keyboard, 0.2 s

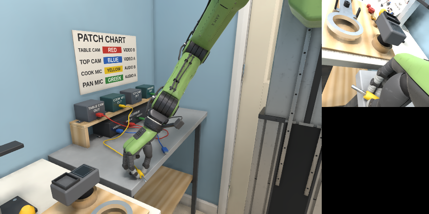R -68 360 498, 2 100 -1, -88 1 -47, 9, tips 15 34 124, 24 57 125, 6 58 125, -10 40 61. Base. Camera 1174, 0 29 96, 100 1 0

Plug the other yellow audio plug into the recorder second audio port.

> a13 r11 w18 k1 e3 l1 x9 ring 0 1 -2
